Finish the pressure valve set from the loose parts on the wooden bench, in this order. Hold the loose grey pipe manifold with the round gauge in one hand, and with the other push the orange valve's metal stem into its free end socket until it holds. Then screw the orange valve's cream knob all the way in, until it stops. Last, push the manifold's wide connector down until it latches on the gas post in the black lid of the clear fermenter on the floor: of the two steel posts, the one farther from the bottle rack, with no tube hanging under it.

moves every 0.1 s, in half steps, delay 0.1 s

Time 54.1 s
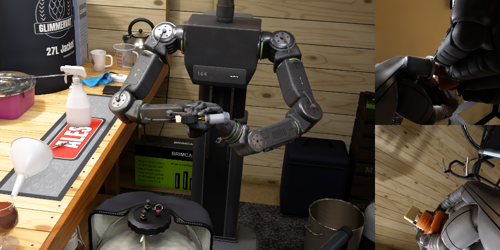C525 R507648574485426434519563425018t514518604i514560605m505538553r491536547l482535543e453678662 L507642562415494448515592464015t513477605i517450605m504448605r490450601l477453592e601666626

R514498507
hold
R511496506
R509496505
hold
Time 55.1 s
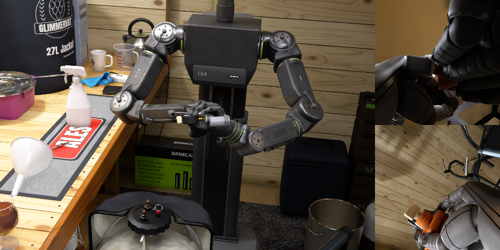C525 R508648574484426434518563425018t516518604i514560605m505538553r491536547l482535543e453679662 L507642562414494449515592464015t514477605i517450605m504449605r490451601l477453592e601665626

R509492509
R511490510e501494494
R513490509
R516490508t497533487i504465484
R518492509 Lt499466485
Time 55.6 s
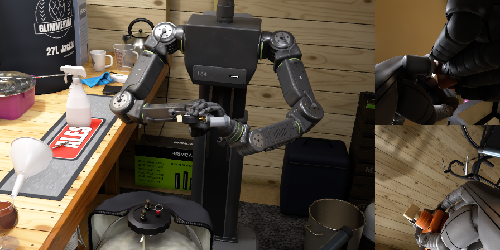C525 R508647575484426434518563425018t516519604i514560605m505538553r491536547l482535543e453678661 L507642562414494449515592464015t514476605i517450605m503449605r489451601l477453592e602665626

hold
R516494508
Rt501533486 Lt503464482i500520491r501503499
L488500501
hold
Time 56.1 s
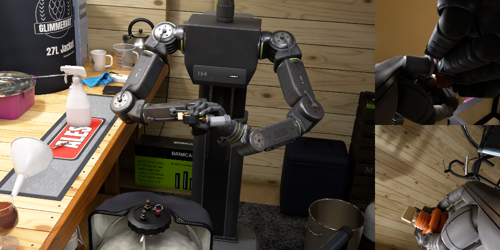C525 R509647575484426434518563425018t515519604i515560605m505538553r491536547l482535543e454678661 L508642562414494449515592464015t514477605i516450605m503449605r489451601l477453592e602665626

hold
Lt500465483i503522491
hold
Rt497533486
R509496505 Lt497466483i500523490
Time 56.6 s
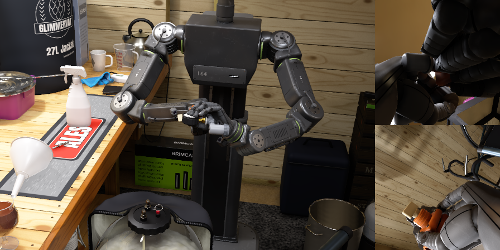C525 R509647575484426434518563425018t519519604i515560605m505538553r491536547l482535543e454678661 L507642562414494449515592464014t519475604i517448606m503450604r490454600l477453592e601665626

hold
Rt496533487
R509496505499498502500 Lt495466483
R508496506499500506500
R508496506497502510500t495533486
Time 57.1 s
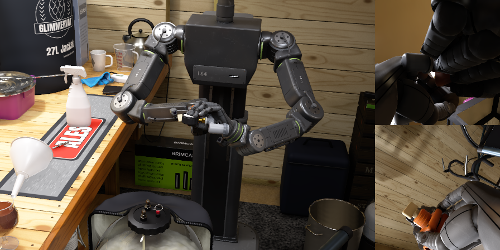C525 R509647575484426434518563425018t519519604i515560605m505538553r491536547l482535543e454678661 L507642562414494449515592464014t518475604i516448606m503450604r490454600l477453592e602665626

R508494506497504514500
R508494506497506514500
R508494506498506517500
R508494506498506517500t494533487 Lt494466483i500523489r501501500
R508494506499506515500
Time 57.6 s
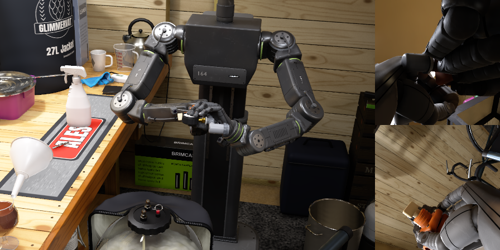C525 R509647575488425435510564424018t519519604i514560605m505538553r491536547l482535543e454678660 L507642562414494449515592464014t518475604i516448606m503450604r490454600l477453592e601665626

hold
R508496506499502506500
Li498521491r500503499
R509498505
hold
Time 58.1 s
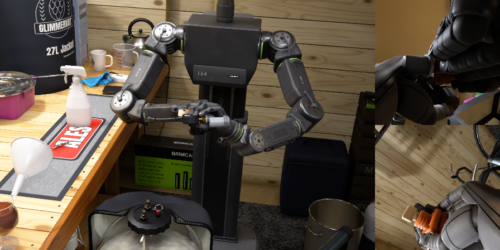C525 R509646576491424436504564423018t515519604i515561605m505538553r491536547l482535543e454677660 L507642562414494450515592464015t515476604i518450605m503449605r490452601l477453592e602665626

hold
hold
hold
R511500506499496497500
hold
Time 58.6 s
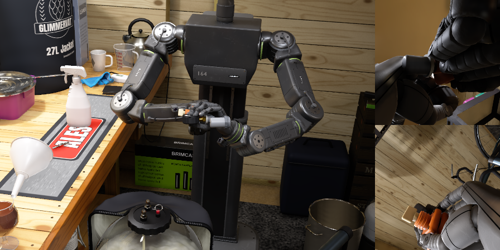C525 R509646576491423436503564423018t514519604i515560605m505538553r491536547l482535543e454677660 L507642562414494450515592464015t514476604i516449605m503448605r490452601l477453592e601665626

R512502507499496493500
R513502505500496491500
R515502506
R518500505 Lr501505498
R520498506t502534486 Lt504465483r500503499
